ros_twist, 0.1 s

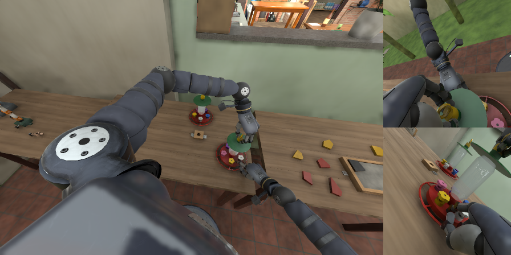R 470 -7 808, 14 27 -95, 46 83 31, 0, tips 33 78 94, 29 110 121, 5 40 64, -10 38 58, -22 37 54. L 512 95 996, 1 0 -100, 36 93 0, 17, tips 16 -30 124, 24 -62 125, 6 -61 125, -10 -43 56, -22 -42 51. Base. Head 41 52. Camera 104 49 1507, 47 41 -79, 66 -75 0

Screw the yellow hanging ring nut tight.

right_twist: {linear: {x: 0.000, y: 0.000, z: 0.000}, angular: {x: 0.00, y: 0.00, z: 0.00}}
right_gripper: {position: 0.000}
right_thumb: {thumb_x: 0.000, thumb_y: 0.000, thumb_z: 0.000}
right_index: {index_x: 0.000, index_y: 0.000, index_z: 0.000}
right_middle: {middle_x: 0.000, middle_y: 0.000, middle_z: 0.000}
right_ring: {ring_x: 0.000, ring_y: 0.000, ring_z: 0.000}
right_little: {little_x: 0.000, little_y: 0.000, little_z: 0.000}
left_twist: {linear: {x: 0.000, y: 0.000, z: 0.000}, angular: {x: -0.02, y: 0.00, z: -1.09}}
left_gripper: {position: 0.002}
left_thumb: {thumb_x: 0.002, thumb_y: -0.011, thumb_z: -0.007}
left_index: {index_x: 0.000, index_y: 0.000, index_z: 0.000}
left_middle: {middle_x: 0.000, middle_y: 0.000, middle_z: 0.000}
left_ring: {ring_x: 0.000, ring_y: 0.000, ring_z: 0.000}
left_little: {little_x: 0.000, little_y: 0.000, little_z: 0.000}
cmd_vel: {linear: {x: 0.000, y: 0.000}, angular: {z: 0.00}}
head: {pan: 0.00, tilt: 0.00}
